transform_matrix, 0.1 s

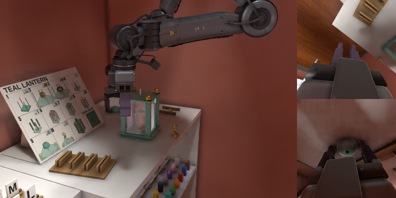R 419 -354 16, 0 0 -100, -71 -71 0, 76. L 201 290 244, 0 0 -100, 22 -98 0, 24. Base. Camera 14 1056 522, 15 -94 -30, -99 -16 0
right matrix: 0.705 -0.709 -0.003 0.419 -0.709 -0.705 0.004 -0.354 -0.005 -0.001 -1.000 0.016; gripper: 0.076
left matrix: 0.976 0.220 -0.001 0.201 0.220 -0.976 -0.001 0.290 -0.001 0.001 -1.000 0.244; gripper: 0.024
base: 0.000 0.000 0.000

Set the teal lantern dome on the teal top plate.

right matrix: 0.705 -0.709 -0.002 0.419 -0.709 -0.705 0.003 -0.354 -0.004 -0.001 -1.000 0.014; gripper: 0.050
left matrix: 0.976 0.220 -0.001 0.201 0.220 -0.976 -0.002 0.290 -0.002 0.001 -1.000 0.244
